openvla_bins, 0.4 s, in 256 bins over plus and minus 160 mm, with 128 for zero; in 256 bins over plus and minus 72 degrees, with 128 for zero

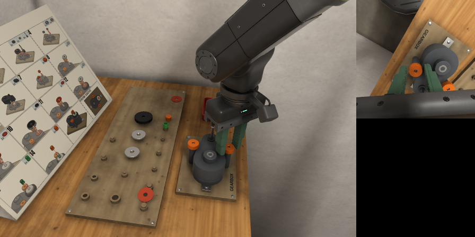R 108 57 642, -3 79 61, -87 28 -40, 32. Camera 498, 2 -79 -61

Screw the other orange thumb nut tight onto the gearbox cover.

128 128 128 128 128 128 55
